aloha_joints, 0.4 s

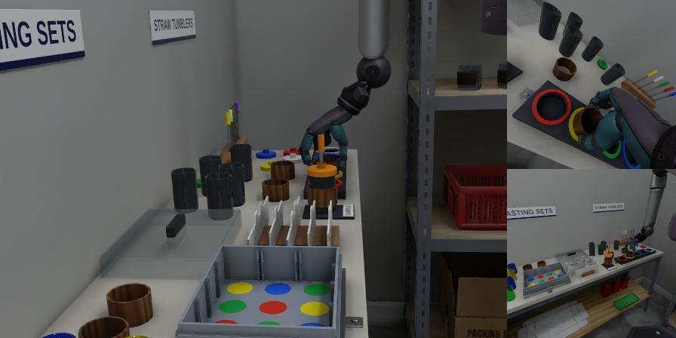R joints 43 75 3 106 -18 -36 -5, 426 -241 48, -1 0 -100, 94 -34 -1, 53, tips 15 9 124, 24 77 125, 6 78 125, -10 43 56, -22 42 51. Torso joints 898. Base. Camera 796 1037 385, -15 -96 -25, -98 17 -5
[0.753, 1.301, 0.050, 1.851, -0.320, -0.631, -0.087, 0.55, 0.015, 0.009, 0.124, 0.024, 0.077, 0.125, 0.006, 0.078, 0.125, -0.010, 0.043, 0.056, -0.022, 0.042, 0.051, 0.898, 0.000, 0.000, 0.000]

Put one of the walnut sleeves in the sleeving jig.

[0.755, 1.248, 0.053, 1.889, -0.322, -0.615, -0.082, 0.72, 0.015, 0.004, 0.124, 0.024, 0.088, 0.125, 0.006, 0.087, 0.125, -0.010, 0.041, 0.058, -0.022, 0.040, 0.054, 0.898, 0.000, 0.000, 0.000]
